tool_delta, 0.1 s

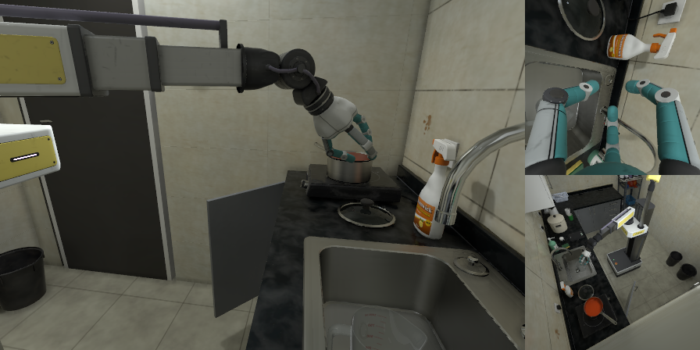R 230 129 588, 71 68 20, 69 -60 -39, 45, tips 0 -31 147, 26 15 146, -26 15 146. Camera 1192, 0 31 95, 100 0 0

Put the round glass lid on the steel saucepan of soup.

R563508511493513514501t500500500i500500500m500500500
